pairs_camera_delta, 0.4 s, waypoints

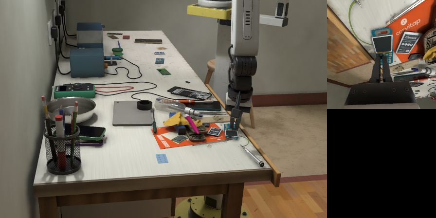R 207 43 1221, -4 84 54, -99 -10 8, 5. Camera 520, 3 -92 -38

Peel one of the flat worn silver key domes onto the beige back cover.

position x=+0 y=-3 z=-1 grip=+3
